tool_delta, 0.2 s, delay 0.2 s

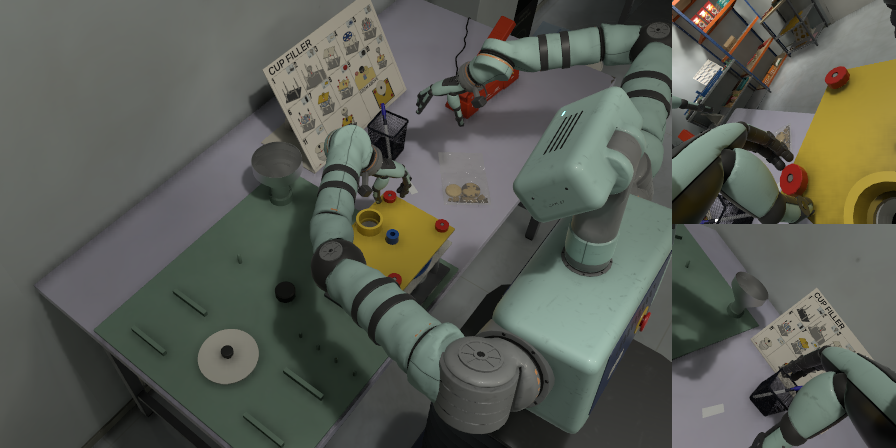R 222 992 1115, 1 100 -1, -88 1 47, 81, tips 13 -10 103, 18 89 104, 3 90 105. L 105 1057 936, 0 100 0, -90 0 -43, 41, tips 13 -12 104, 20 -65 106, 5 -65 105. Base. Camera 1993, -1 78 63, 100 1 0

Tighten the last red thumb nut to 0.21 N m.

R500500500t500500500i500500500 L500501496500500500499t499498500i500499500m500499500 B500500500
